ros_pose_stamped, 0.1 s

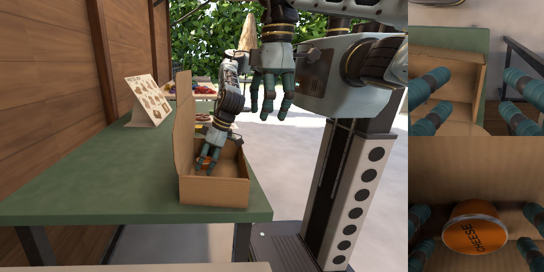R 473 77 804, 34 -5 -94, 14 99 0, 82, tips 18 -49 131, 19 50 131, -19 48 131, -19 -49 131. L 351 263 1027, 0 0 -100, 0 100 0, 46, tips 19 31 131, 19 -31 131, -19 -31 131, -19 31 131. Base. Camera 513 674 1122, -6 -94 -35, -100 6 1
right_pose: {position: {x: 0.4731, y: 0.0767, z: 0.8042}, orientation: {x: 0.069, y: 0.982, z: -0.013, w: 0.175}}
right_gripper: {position: 0.0825}
right_thumb: {thumb_x: 0.0184, thumb_y: -0.0486, thumb_z: 0.1309}
right_index: {index_x: 0.0186, index_y: 0.0501, index_z: 0.1309}
right_middle: {middle_x: -0.0186, middle_y: 0.0484, middle_z: 0.1308}
right_ring: {ring_x: -0.0186, ring_y: -0.0489, ring_z: 0.1311}
left_pose: {position: {x: 0.3507, y: 0.2628, z: 1.0266}, orientation: {x: 0.000, y: -1.000, z: 0.000, w: 0.000}}
left_gripper: {position: 0.0460}
left_thumb: {thumb_x: 0.0186, thumb_y: 0.0315, thumb_z: 0.1309}
left_index: {index_x: 0.0186, index_y: -0.0307, index_z: 0.1313}
left_middle: {middle_x: -0.0186, middle_y: -0.0309, middle_z: 0.1311}
left_ring: {ring_x: -0.0186, ring_y: 0.0308, ring_z: 0.1310}
base: {forward: 0.0000, left: 0.0000, turn_left: 0.000}

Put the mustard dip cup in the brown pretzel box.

right_pose: {position: {x: 0.4725, y: 0.0767, z: 0.8161}, orientation: {x: 0.069, y: 0.982, z: -0.013, w: 0.175}}
right_gripper: {position: 0.0811}
right_thumb: {thumb_x: 0.0184, thumb_y: -0.0490, thumb_z: 0.1306}
right_index: {index_x: 0.0186, index_y: 0.0486, index_z: 0.1312}
right_middle: {middle_x: -0.0186, middle_y: 0.0483, middle_z: 0.1306}
right_ring: {ring_x: -0.0186, ring_y: -0.0494, ring_z: 0.1311}
left_gripper: {position: 0.0459}
left_thumb: {thumb_x: 0.0187, thumb_y: 0.0316, thumb_z: 0.1308}
left_index: {index_x: 0.0186, index_y: -0.0311, index_z: 0.1313}
left_middle: {middle_x: -0.0186, middle_y: -0.0313, middle_z: 0.1312}
left_ring: {ring_x: -0.0186, ring_y: 0.0311, ring_z: 0.1311}
